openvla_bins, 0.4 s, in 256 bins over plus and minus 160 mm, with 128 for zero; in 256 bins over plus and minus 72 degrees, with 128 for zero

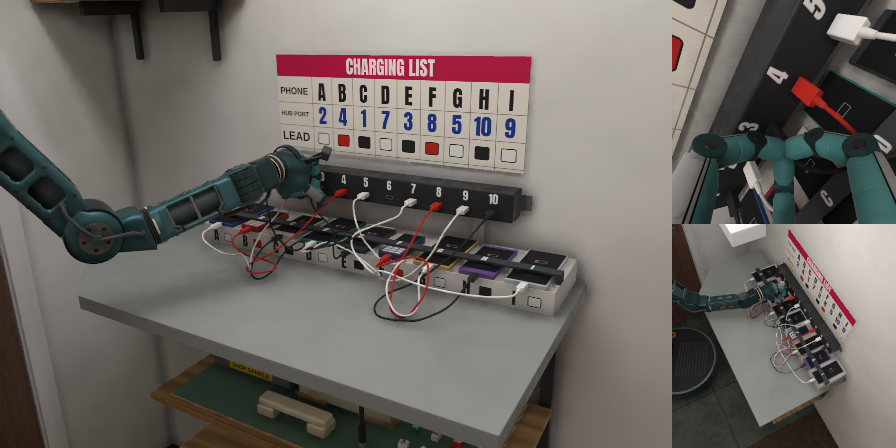R -42 -70 1311, 46 29 84, -27 95 -17, 0, tips 0 -6 139, 8 4 139, -8 4 139. Base. Camera 491, -3 -94 -33

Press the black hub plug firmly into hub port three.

128 128 128 128 128 128 26 128 136 120 118 122 116 139 122 116 128 128 128
